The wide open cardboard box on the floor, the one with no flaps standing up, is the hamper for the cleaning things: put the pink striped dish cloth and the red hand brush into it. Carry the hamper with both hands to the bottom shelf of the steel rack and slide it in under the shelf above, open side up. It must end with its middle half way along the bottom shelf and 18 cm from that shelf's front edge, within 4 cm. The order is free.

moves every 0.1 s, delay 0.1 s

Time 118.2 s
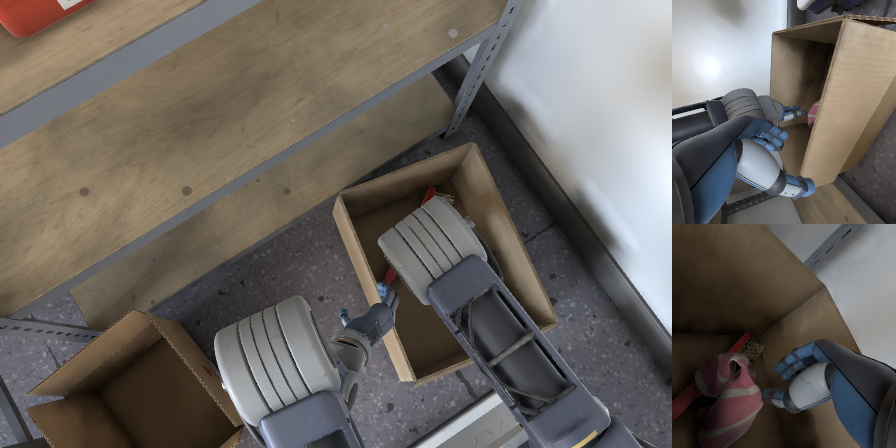C578 R554814312500600500554500584022t513522604i518557605m503556605r490557602e530687284 L514777276478581554407500462060t513497605i517424605m504424605r490424602e488658252

hold
Rt500498500i500501500m500502500r500502500
R501495500500501501500
R502489500500502502500i500502500m500502500 L501499500
R504477500500502504500t500495500i500505500m500505500r500505500 L502500500
R506464499499503507500t500498500i500502500m500502500r500502500 L503500501
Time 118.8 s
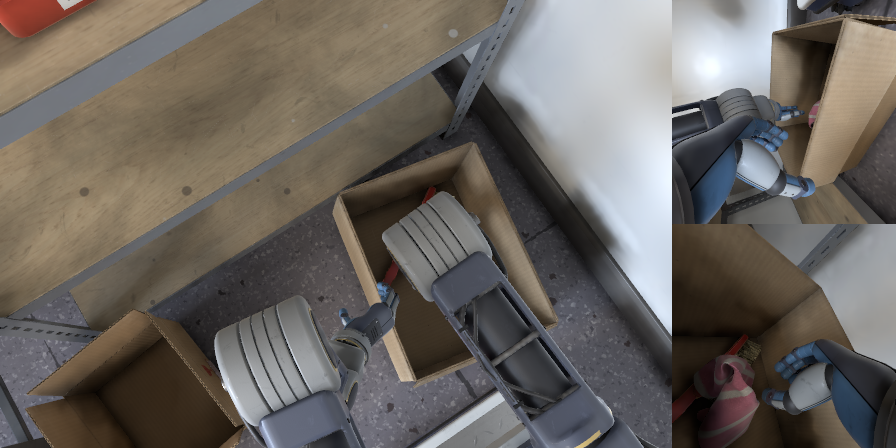C578 R555808312497600500556502583027t513520604i518559605m503559605r490560602e532681286 L514777276478581554407500462060t513497605i517424605m504424605r490424602e488658252

R508454498499505509500t500491500i500509500m500509500r500509500 L504501501
R510450498499506510500t500496500i500504500m500505500r500504500 L505501501
R514454497501508510500t500489500i500511500m500510500r500510500 L505502502
R521461496504511510500t500497500i500503500m500504500r500503500 L506502503
R525472495507513508500t500492500i500507500m500507500r500507500 L508503503
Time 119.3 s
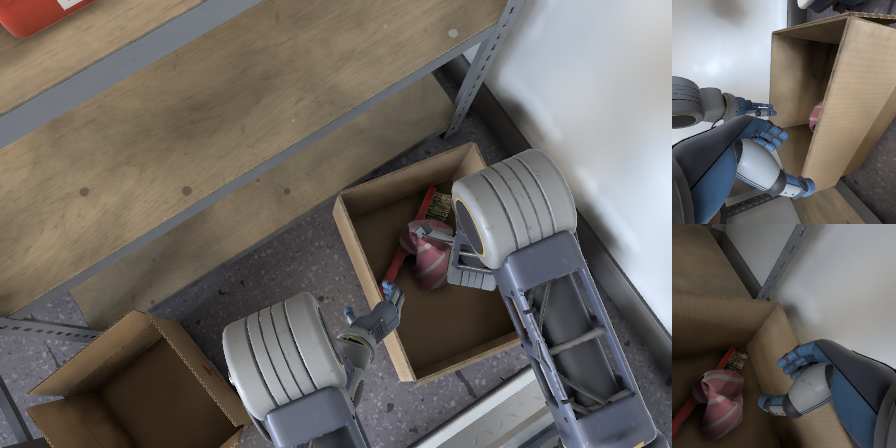C578 R562784311479598504565511575047t513510604i518569605m503569605r489570603e551656290 L517779277478581554407500462060t513497605i517424605m504424605r490424602e490660253

R527484495509514506500t500499500i499500500m500501500r500501500 L509503503
R527493494511514505500t500495500i500505500m500504500r500505500 L508503503
R527498494511514504500t500499500i500501500m500500501r500500499 L508503503
R526501494511514503500t500496500i500504500m500503500r500503500 L507503503
R527502494511514502500t500499500i500501500m500501500r500500499 L506502502
